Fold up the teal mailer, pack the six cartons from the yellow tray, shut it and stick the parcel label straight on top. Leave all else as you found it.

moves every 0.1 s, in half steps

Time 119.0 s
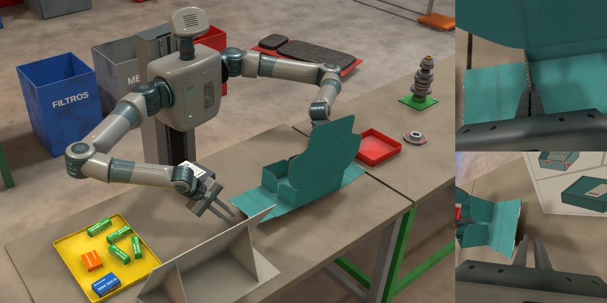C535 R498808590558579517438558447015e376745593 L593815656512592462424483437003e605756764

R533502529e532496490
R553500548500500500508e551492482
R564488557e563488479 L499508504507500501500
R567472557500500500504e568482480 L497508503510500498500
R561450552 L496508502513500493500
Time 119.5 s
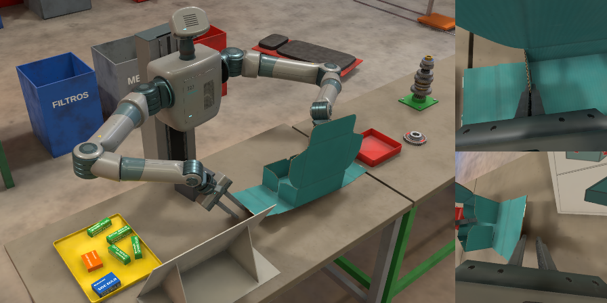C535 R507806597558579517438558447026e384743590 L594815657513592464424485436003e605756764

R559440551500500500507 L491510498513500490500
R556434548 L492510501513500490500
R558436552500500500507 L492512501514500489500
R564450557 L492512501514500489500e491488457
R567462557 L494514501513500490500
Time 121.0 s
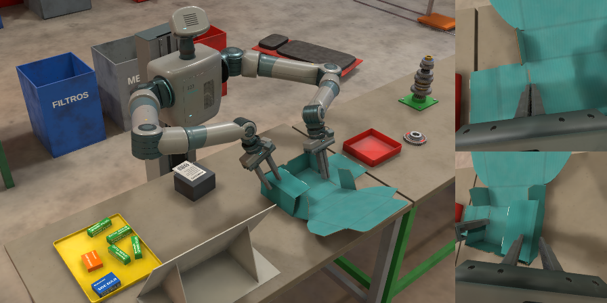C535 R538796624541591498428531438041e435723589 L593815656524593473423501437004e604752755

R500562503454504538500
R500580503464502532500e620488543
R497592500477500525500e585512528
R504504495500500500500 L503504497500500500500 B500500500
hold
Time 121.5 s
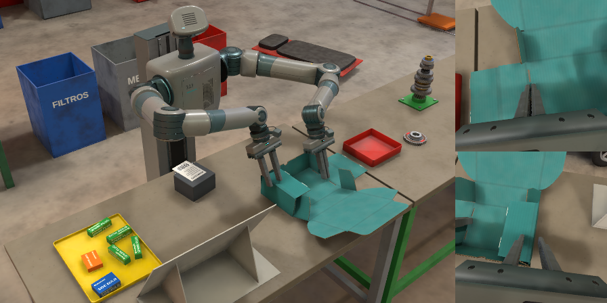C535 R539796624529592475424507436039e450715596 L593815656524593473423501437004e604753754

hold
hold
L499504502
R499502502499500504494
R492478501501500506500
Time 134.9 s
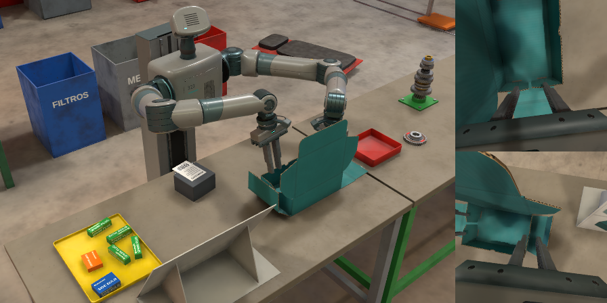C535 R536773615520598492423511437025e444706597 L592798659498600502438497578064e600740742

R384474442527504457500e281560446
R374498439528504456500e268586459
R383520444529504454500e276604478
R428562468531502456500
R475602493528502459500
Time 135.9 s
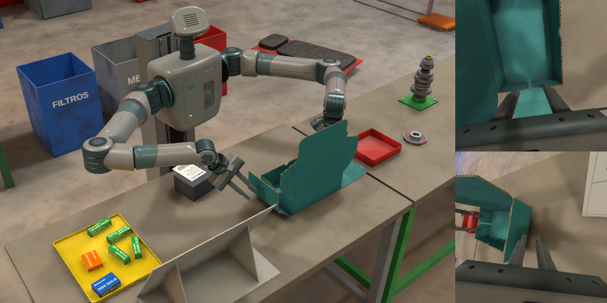C535 R517794606559579516436557449025e393737588 L591798659498600502437497578064e600740742

hold
hold
hold
hold
R502498504
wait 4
R510496516500502500508e513492497
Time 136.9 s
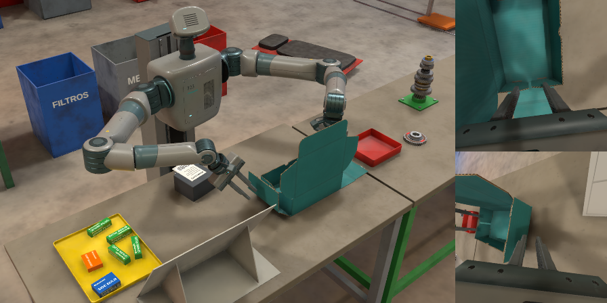C535 R517794606558580516436557449025e393737588 L591798659498600502437497578064e600740742

R523492529500504500513e529486495
R540486543e548482492
R555482550e569480491
R566484556
R572492558
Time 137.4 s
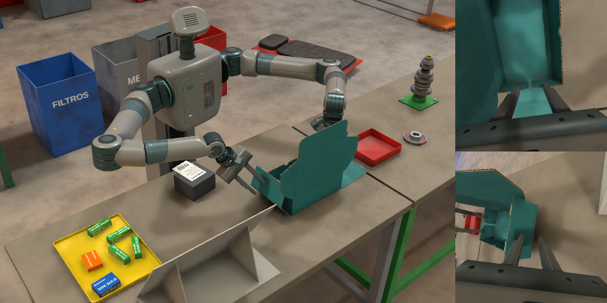C535 R525792614559580515435557450038e403733587 L591797659499600502437497578064e600740742

R572504558
R568514555499500502503
R553524543491500511503
R534528528481500523500e603464509
R516534515468500536500
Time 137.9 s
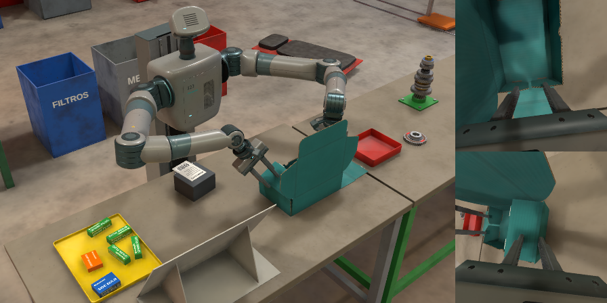C535 R537793624555583512432552448039e421730586 L591797659499600502437497578064e600740742

R507542508459502544500
R505542504451502545500
R500534500449504541500
R500526500463504529500
R498516499479502516500
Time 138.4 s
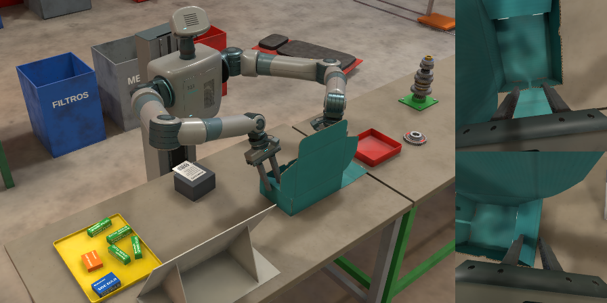C535 R539801625529594483422513439041e448718594 L591798659498600502438497578064e600740742

hold
hold
hold
R497518500492500507497
R499534502487500513497
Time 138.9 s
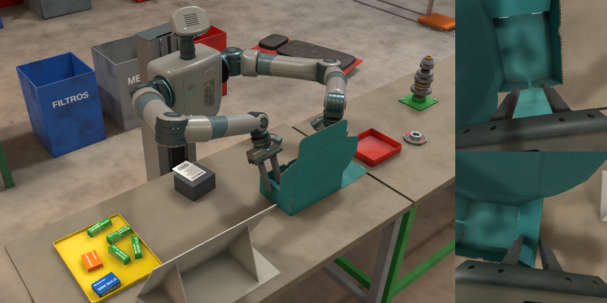C535 R539802625526594479421508439039e452718595 L591798659498600502438497578064e600740742

R497542500487500513500
R494538498492500509493
R491526492e509508502
R488522493499500502490
R488510490499500502468
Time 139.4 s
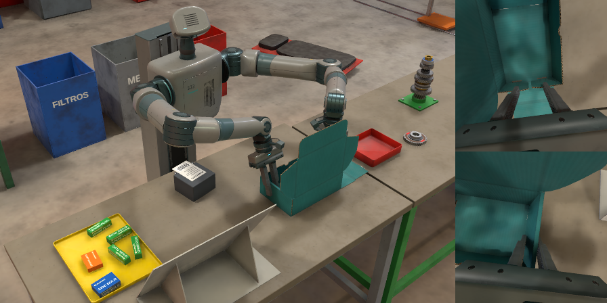C535 R538809624521594473421501439025e457719597 L591798659499600502438497578064e600740742

R486504491
R488498493
R489492494
R491490495
hold
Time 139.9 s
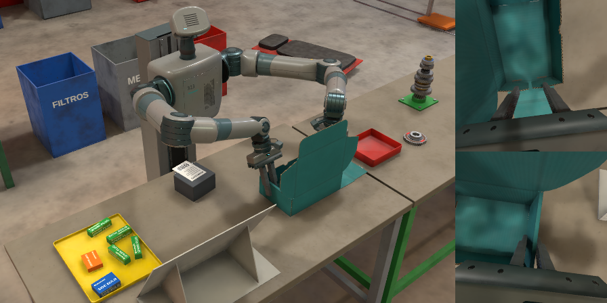C535 R537808624522594474421501439021e455718597 L592797659498600502437497578064e600740742

hold
hold
hold
hold
R497506497
R498512499499498502515
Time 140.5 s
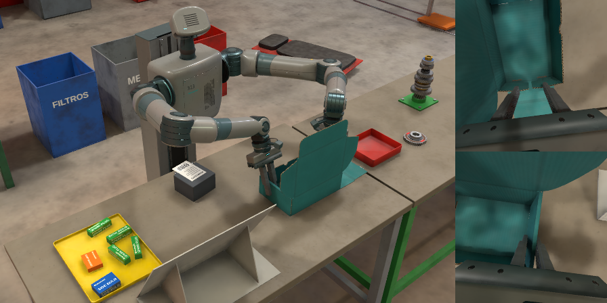C535 R537808624522594474421501439019e455718597 L591797659498600502438497578064e600740742

R503514500
R506514502
R508520506
R503528505497500500489
R497526500
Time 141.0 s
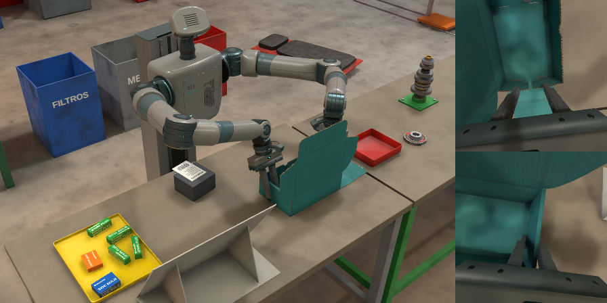C535 R538812624521594473421500439027e457721597 L591797659498600502438497578064e600740742

R493518497500500500473
R489516494
R488514493
R488510493
R489508494
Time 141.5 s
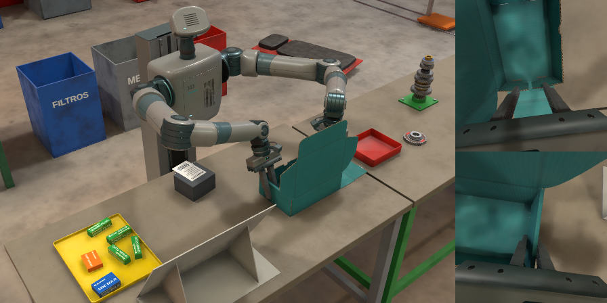C535 R537812623523594474421502439020e455721596 L591797659498600502438497578064e600740742

R491506495
hold
hold
R493506497
hold
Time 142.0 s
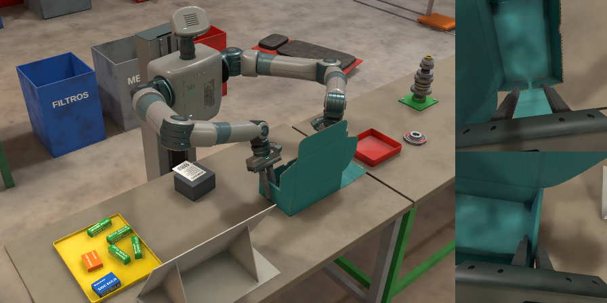C535 R537812623523594474421502439017e455721596 L592797659498600502438497578064e600740742

hold
hold
hold
hold
hold
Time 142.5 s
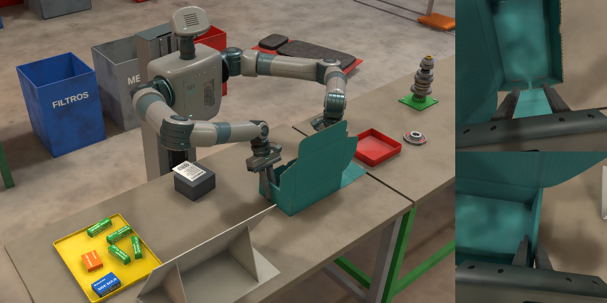C535 R537812623522594474421502439016e455721596 L592797659498600502438497578064e600740742

hold
hold
hold
hold
hold
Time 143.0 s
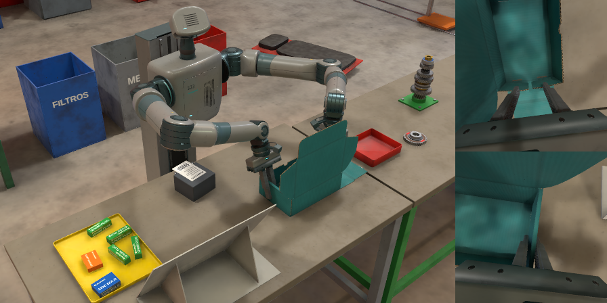C535 R537812623522594474421502439015e455721596 L592797659498600502438497578064e600740742

R494498498
R493492499
hold
hold
hold
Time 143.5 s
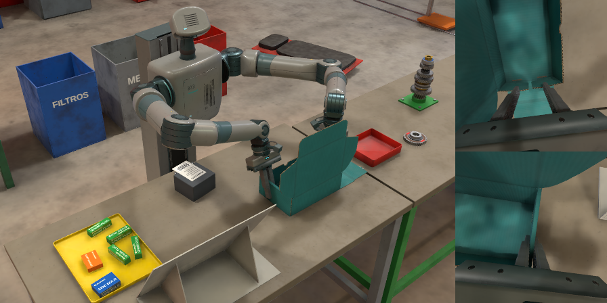C535 R536811623520594473421499439009e455720596 L592797659498600503438497578064e600740742

hold
hold
R499496502501498498507 L491480511e500488503
L481452521e501470508
L463436524
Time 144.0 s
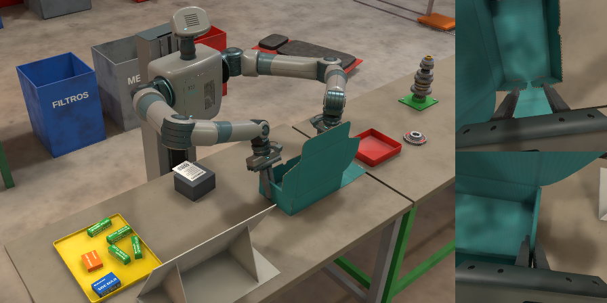C535 R536811623520594473421500438009e455720596 L590794661498600503437497578065e600738743

L448430523
L448410510500496503500
L460376496501490506500e481416482
L473346491500478510500e473384483
L484332495501468514500e467370494
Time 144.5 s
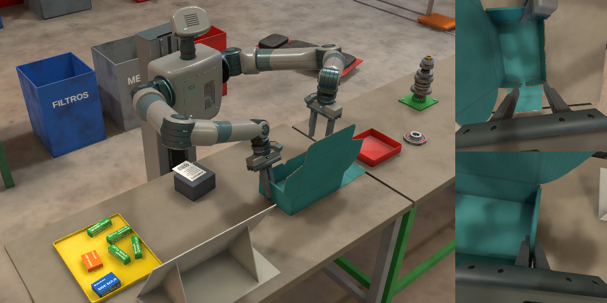C535 R536811623520594473421500438009e455720596 L582770661495600502432495573065e598724742

L487326500501460518500e464382497
L492324501501456518500e457384496
L493324499501454518500e451390494
L493326499501454518497e444390490
L488326493499454520500e440404479
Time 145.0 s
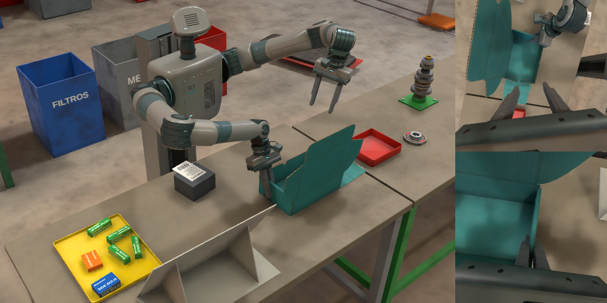C535 R536811623520594473421500438009e455720596 L581734661481598499414483548061e589699742

L481330485498456519500e435418463
L460354454499456517497e424438431
L435388422501456518500e414456402
L411432387501454518497e411474384
L398468369501454518500e414494381
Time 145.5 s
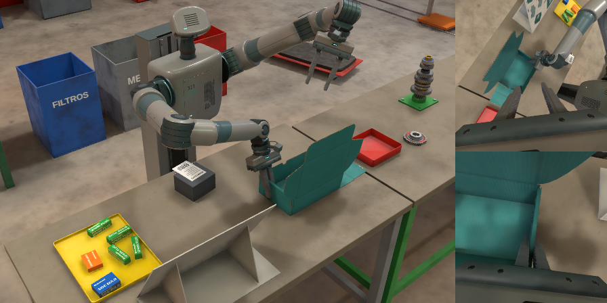C535 R536811623520594473421500438009e455720596 L570708647469594490406471518056e574685729

R499498502 L393492359501454518497e411508381
L393506359501456518500
L400532370499456517497
L411564384499456517500
L440596421499456517497e543548501
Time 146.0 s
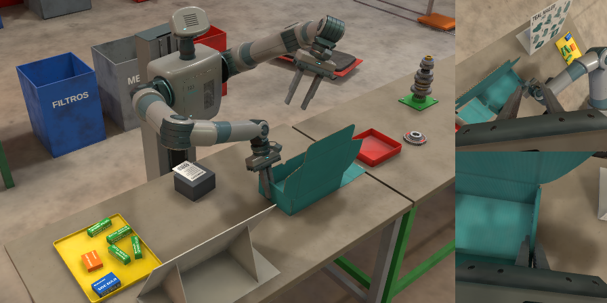C535 R536811623521594473421500438009e455720596 L549714619462590480410459487046e559688709

L468618456498460519500e582554535
L489636486496460517497e605558562
L497652497498458519500e604570566
L497664500498456519497e595576561
L497670500499456520500e584580555
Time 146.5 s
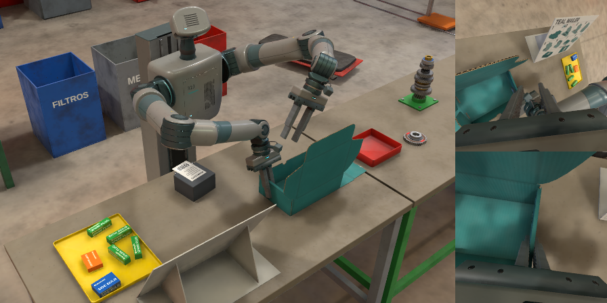C535 R536811623521594473421500438009e455720596 L547744614459585467423448462041e577699719

L499672502499462517497e568580543
L500672503499472514500e554582526
L499672504498484509497
L499668504499492504500
L493650502499496502497e519580487
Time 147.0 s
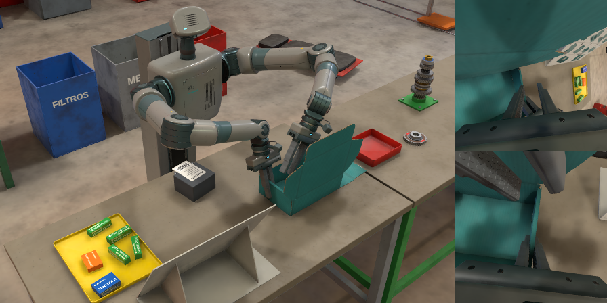C535 R536811623521594473421500438009e455720596 L547780614459582460435443450031e588716725

L485618493
L479576491498500499497
L485540493
L493514499501500498497
L499502502500500500500
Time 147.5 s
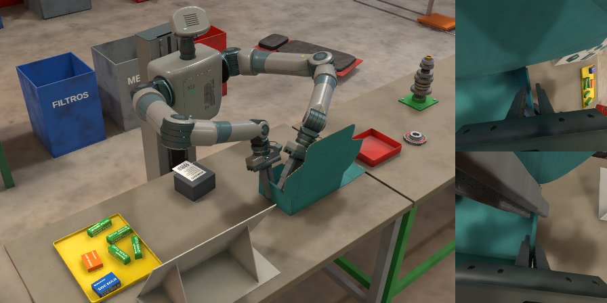C535 R536811623521594473421500438009e455720596 L545793612459582460435443450026e589724722

L499498502500500500497
L499498502
L499498502500500500497
hold
L499498504500500500497
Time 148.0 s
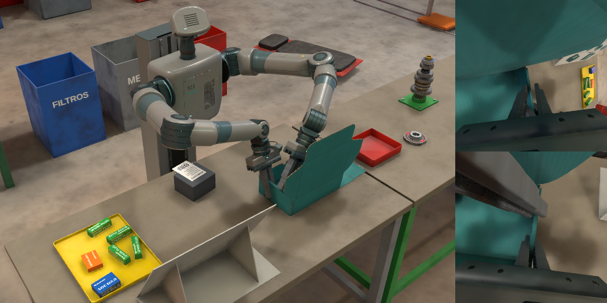C535 R536811623520594473421500438009e455720596 L545793612459582460435443450017e589724722

R499496502
L499496504500500500497
hold
L499496502500500500497
R499498502 L499498502
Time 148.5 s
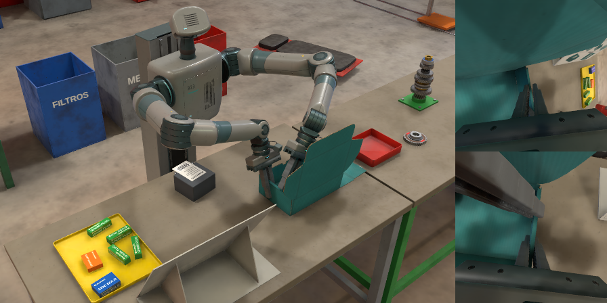C535 R536811623521594473421500438009e455720596 L545793612459582460435443450011e589724722

L499498502500500500497
hold
L499500502500500500494
L499508502
L500520503
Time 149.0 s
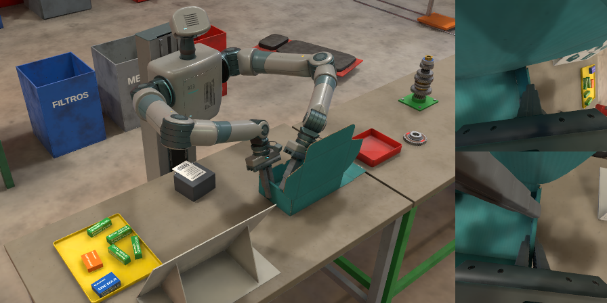C535 R536811623521594473421500438009e455720596 L545794612459582460435443450000e589724722

L500526503
R499496502 L502530504
L502536507
L505542507
L503546505
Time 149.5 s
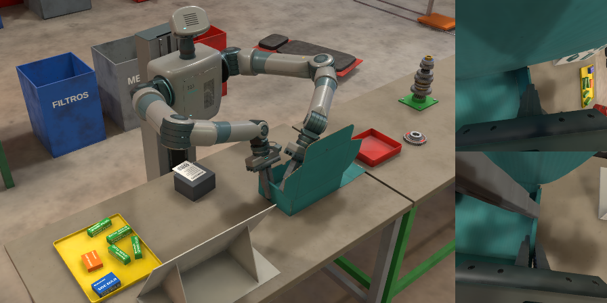C535 R535811623521594473421500438009e455721596 L545795612457580458436440451000e590727723

L503548505
L502548504
L502548504
hold
R500492500501502498507
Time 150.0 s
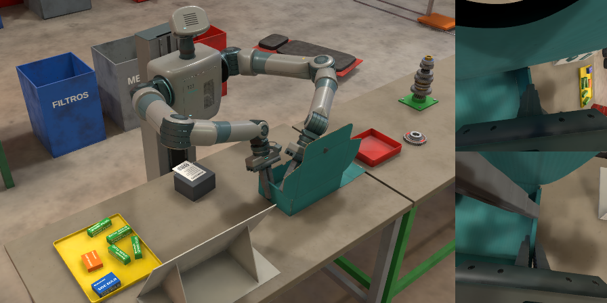C535 R535811623521594473421500438009e455721596 L545796613456579458437439451000e590729723

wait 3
R500494500500500500500
hold
R500494500
hold
L502546504
hold
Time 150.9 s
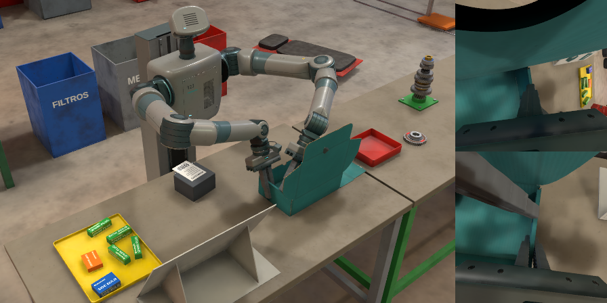C535 R535811623521594473421500438009e455721596 L545796613456579458437439451000e591729723

R500494500501500498490 L502540504
L502510504e490482490
L510476510e493466499
L544444538502500491500e511452534
R491494498 L581414571e533452580
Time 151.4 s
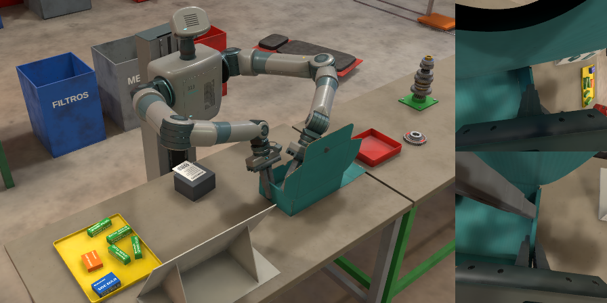C535 R536811622521594474421500438009e455720596 L547794614458581460436442450000e591725725

R469496485 L614408607495498493500e550456623
R444496465 L627420629495496493515
R425498447 L631432640494494495500
R423498443e409502473 L630444641495494496500e542496658
R443498459 L630476644495494496500e535512654
